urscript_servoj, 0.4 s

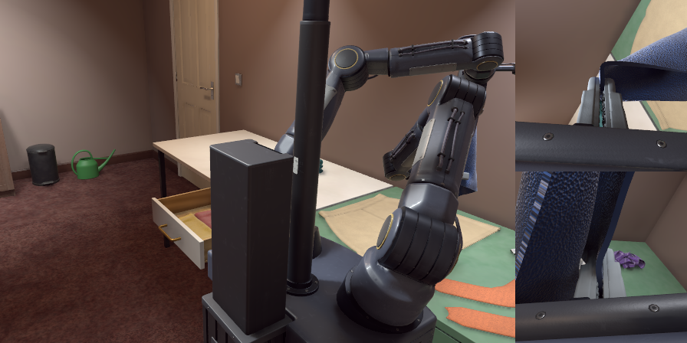R joints -37 60 4 90 -113 79 110, 606 13 1098, 90 -40 -19, -31 -87 40, 3. L joints -24 44 36 59 -92 92 -11, 615 41 1331, 71 43 -56, -48 -29 -83, 3. Torso joints 591. Base. Camera -522 -544 1491, 54 77 -33, 82 -57 2
servoj([-0.6406, 1.0554, 0.0755, 1.5770, -1.9662, 1.3848, 1.9151]) # right
rq_move(247) # right
servoj([-0.4243, 0.7677, 0.6219, 1.0313, -1.5984, 1.6018, -0.1859]) # left
rq_move(248) # left
set_torso([0.591])
set_base([0.000, 0.000, 0.0000])

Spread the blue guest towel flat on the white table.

servoj([-0.6174, 0.9979, 0.0764, 1.6683, -2.0368, 1.3281, 1.9831]) # right
rq_move(255) # right
servoj([-0.4042, 0.7468, 0.6293, 1.0641, -1.5902, 1.5824, -0.1879]) # left
rq_move(253) # left
set_base([0.000, 0.000, -0.0002])
